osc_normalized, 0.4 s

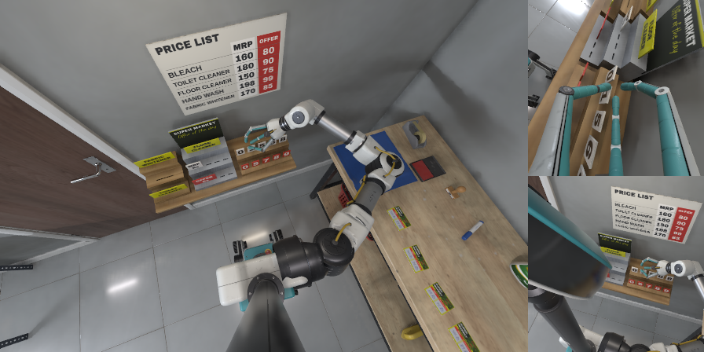R 556 -74 140, 18 68 -71, 98 -8 18, 21, tips 0 -17 200, 15 8 199, -15 8 200. Base. Camera 62 -23 955, 36 -9 -93, -24 -97 0

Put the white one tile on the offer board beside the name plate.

[-0.007, -0.015, -0.111, -0.011, -0.003, 0.000, 0.75, 0.000, 0.000, 0.000, 0.000, 0.000, 0.000, 0.000, 0.000, 0.000, 0.000, 0.000, 0.000]
